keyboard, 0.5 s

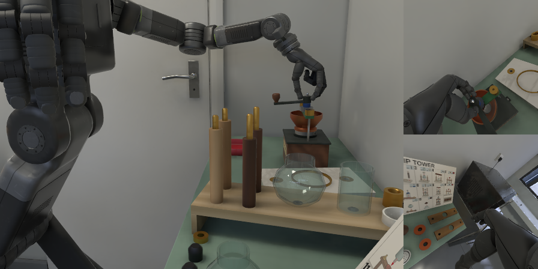R -111 28 278, 0 100 0, 36 0 -93, 96, tips 15 -12 123, 21 106 124, 4 106 125, -13 107 122, -28 104 102. L 304 163 1004, -5 100 -5, -96 -3 29, 20, tips 15 -29 124, 25 -64 126, 6 -64 125, -10 -43 56, -22 -42 51. Base. Camera 377, -1 26 96, 100 3 0

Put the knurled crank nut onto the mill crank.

L> r2 z11 thumb 0 4 0 index -1 -5 0 middle 0 -4 0 ring 0 2 6 little 0 1 6
